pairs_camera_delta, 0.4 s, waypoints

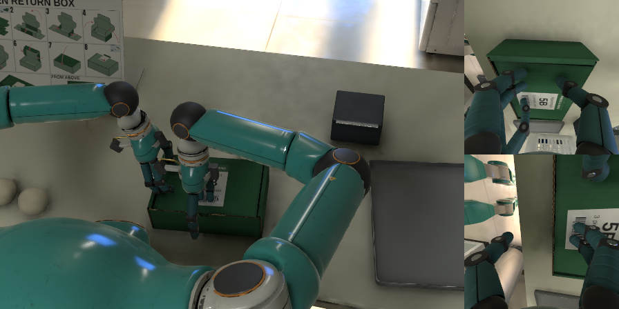R -67 122 1181, 4 78 62, 15 -62 77, 94, tips 0 -55 146, 12 58 146, -12 54 147. L -141 49 1260, 33 67 67, 16 -74 66, 46, tips 0 32 145, 12 -31 147, -12 -31 146. Base. Camera 1061, -6 -66 -75

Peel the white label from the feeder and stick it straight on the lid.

R: position x=+2 y=-3 z=+7 rotation rx=-1.1 ry=+0.1 rz=+0.0 grip=-3 index index_x=+0 index_y=-7 index_z=+1 middle middle_x=+0 middle_y=+0 middle_z=+0 | L: position x=+0 y=+2 z=+4 rotation rx=+0.4 ry=+0.0 rz=-0.2 grip=-1 thumb thumb_x=+0 thumb_y=+1 thumb_z=+0 index index_x=+0 index_y=+3 index_z=+0 middle middle_x=+0 middle_y=+0 middle_z=+0 | base forward=+0 left=+0 turn_left=+0.0
